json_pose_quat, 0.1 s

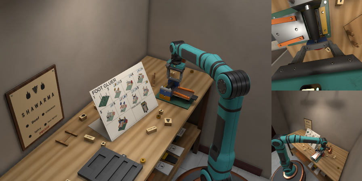R 520 -388 104, 0 0 -100, 100 0 0, 76. Base. Camera -43 1081 1110, 41 -70 -58, -86 -51 2
{"arm": {"position": [0.520, -0.388, 0.104], "rotation": [0.001, -0.706, -0.708, -0.001], "gripper": 0.076}, "base": [0.000, 0.000, 0.000]}

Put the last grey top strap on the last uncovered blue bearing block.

{"arm": {"position": [0.520, -0.387, 0.101], "gripper": 0.064}}
